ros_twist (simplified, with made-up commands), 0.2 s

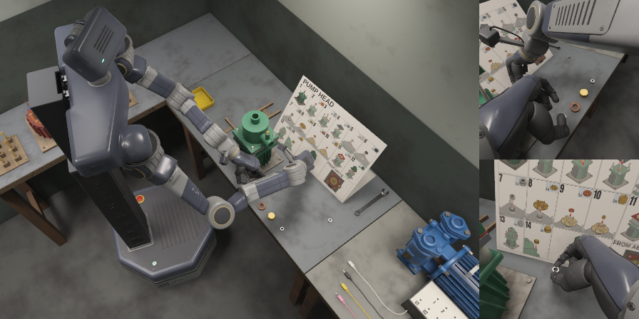R 620 -149 49, -14 49 -86, 96 28 0, 2, tips 15 35 124, 16 59 126, 6 45 64, -10 42 57, -22 41 51. L 408 -227 114, -10 -41 -90, -97 26 -1, 13, tips 17 -27 106, 18 -66 108, 6 -44 74, -10 -40 66, -21 -39 60. Base. Camera 186 -902 1466, 14 50 -86, 95 -31 -3

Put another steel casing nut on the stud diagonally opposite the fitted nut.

right_twist: {linear: {x: 0.000, y: 0.000, z: 0.000}, angular: {x: 0.00, y: 0.00, z: 0.00}}
right_gripper: {position: 0.000}
right_thumb: {thumb_x: 0.000, thumb_y: 0.000, thumb_z: 0.000}
right_index: {index_x: 0.000, index_y: 0.000, index_z: 0.000}
right_middle: {middle_x: 0.000, middle_y: 0.000, middle_z: 0.000}
right_ring: {ring_x: 0.000, ring_y: 0.000, ring_z: 0.000}
right_little: {little_x: 0.000, little_y: 0.000, little_z: 0.000}
left_twist: {linear: {x: 0.067, y: -0.021, z: -0.111}, angular: {x: -0.02, y: 0.05, z: 0.12}}
left_gripper: {position: 0.013}
left_thumb: {thumb_x: 0.000, thumb_y: 0.000, thumb_z: 0.000}
left_index: {index_x: 0.000, index_y: 0.000, index_z: 0.000}
left_middle: {middle_x: 0.000, middle_y: 0.000, middle_z: 0.000}
left_ring: {ring_x: 0.000, ring_y: 0.000, ring_z: 0.000}
left_little: {little_x: 0.000, little_y: 0.000, little_z: 0.000}
cmd_vel: {linear: {x: 0.000, y: 0.000}, angular: {z: 0.00}}
